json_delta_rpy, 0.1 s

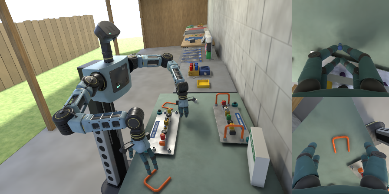R 459 -416 1020, 0 1 -100, -91 42 0, 112, tips 18 -65 131, 19 65 131, -19 65 131, -19 -65 131. L 467 192 892, 0 0 -100, 50 -87 0, 9, tips 19 11 131, 19 -13 132, -19 -7 132, -19 6 131. Base. Camera 797 -918 1607, -44 79 -43, 89 43 -12

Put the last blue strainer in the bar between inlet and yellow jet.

{"left": {"position": {"x": -14.9, "y": -16.5, "z": 12.8}, "rotation": {"roll": -0.1, "pitch": -0.1, "yaw": -6.7}, "grip": 0.00, "thumb": {"thumb_x": 0.0, "thumb_y": -5.0, "thumb_z": -2.5}, "index": {"index_x": 0.0, "index_y": 8.6, "index_z": -5.4}, "middle": {"middle_x": 0.0, "middle_y": 7.2, "middle_z": -5.6}, "ring": {"ring_x": 0.0, "ring_y": -7.4, "ring_z": -5.8}}}
